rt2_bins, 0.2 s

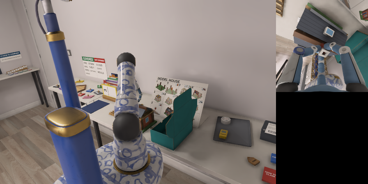R 494 368 979, 0 -11 -99, 1 -99 11, 13, tips 0 -11 143, 15 6 145, -15 6 145. Base. Camera -365 -490 1548, 67 64 -38, 66 -75 -10

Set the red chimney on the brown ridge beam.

0 128 128 128 128 128 128 226 128 125 129 140 131 133 116 130 133 128 128 128
